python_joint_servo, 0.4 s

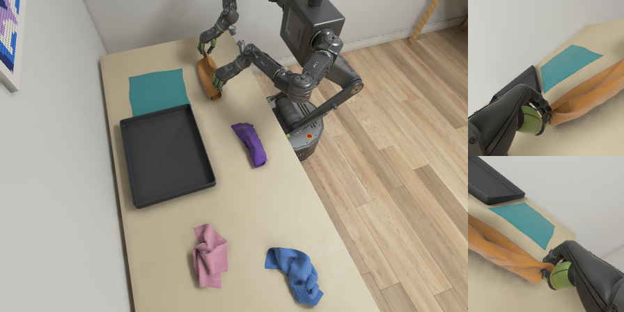R joints 102 43 -104 119 47 -71 88, 517 -125 851, 19 5 -98, 98 -1 19, 0, tips 15 46 122, 21 58 125, 4 58 124, -12 54 122, -27 56 109. L joints 97 43 -98 119 45 -73 85, 517 113 852, 20 -5 -98, -98 3 -20, 1, tips 16 -43 122, 20 -59 125, 4 -59 124, -13 -56 122, -27 -58 109. Torso joints 259. Base. Camera 789 1081 1835, -17 -49 -85, -95 33 0
right.servo_j([1.787, 0.758, -1.807, 2.085, 0.816, -1.234, 1.539])
right.gripper.move(0.000)
right.move_thumb(0.015, 0.046, 0.122)
right.move_index(0.021, 0.058, 0.125)
right.move_middle(0.004, 0.058, 0.124)
right.move_ring(-0.012, 0.054, 0.122)
right.move_little(-0.027, 0.056, 0.109)
left.servo_j([1.699, 0.745, -1.707, 2.082, 0.782, -1.272, 1.486])
left.gripper.move(0.001)
left.move_thumb(0.016, -0.043, 0.122)
left.move_index(0.020, -0.059, 0.125)
left.move_middle(0.004, -0.059, 0.124)
left.move_ring(-0.013, -0.056, 0.122)
left.move_little(-0.027, -0.058, 0.109)
torso.move(0.259)
base.move(0.000, 0.000, 0.000)

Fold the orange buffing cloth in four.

right.servo_j([1.723, 0.787, -1.837, 2.209, 0.628, -1.291, 1.661])
right.move_thumb(0.017, 0.056, 0.117)
right.move_index(0.021, 0.047, 0.121)
right.move_middle(0.004, 0.055, 0.123)
left.servo_j([1.637, 0.769, -1.740, 2.203, 0.601, -1.329, 1.598])
left.gripper.move(0.000)
left.move_thumb(0.017, -0.055, 0.117)
left.move_index(0.020, -0.050, 0.122)
left.move_middle(0.004, -0.057, 0.123)
left.move_ring(-0.013, -0.057, 0.122)
